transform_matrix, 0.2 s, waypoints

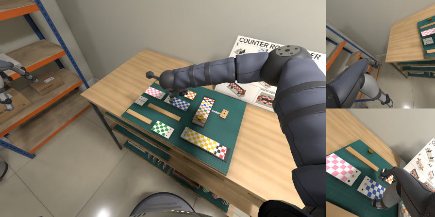R 600 -98 57, 1 -2 -100, 82 -57 2, 64, tips 15 7 125, 24 86 126, 6 86 125, -10 40 66, -21 39 59. L 449 414 271, 0 0 -100, -100 0 0, 96, tips 15 12 123, 23 -106 124, 6 -106 125, -10 -40 67, -21 -39 60. Base. Head -3 51. Camera 126 -4 559, 63 -4 -78, -6 -100 0
right matrix: 0.567 0.823 0.011 0.600 0.823 -0.567 -0.018 -0.098 -0.009 0.019 -1.000 0.057; gripper: 0.064; thumb: 0.015 0.007 0.125; index: 0.024 0.086 0.126; middle: 0.006 0.086 0.125; ring: -0.010 0.040 0.066; little: -0.021 0.039 0.059
left matrix: 0.001 -1.000 -0.002 0.449 -1.000 -0.001 0.002 0.414 -0.002 0.002 -1.000 0.271; gripper: 0.096; thumb: 0.015 0.012 0.123; index: 0.023 -0.106 0.124; middle: 0.006 -0.106 0.125; ring: -0.010 -0.040 0.067; little: -0.021 -0.039 0.060
base: 0.000 0.000 0.000
head: -0.059 0.891

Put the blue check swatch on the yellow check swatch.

right matrix: 0.567 0.824 0.020 0.599 0.824 -0.567 -0.014 -0.097 0.000 0.024 -1.000 0.049; ring: -0.010 0.040 0.065
left matrix: 0.007 -1.000 -0.002 0.448 -1.000 -0.007 0.001 0.414 -0.001 0.002 -1.000 0.270; middle: 0.005 -0.106 0.125; ring: -0.010 -0.040 0.066
base: 0.001 0.000 0.000
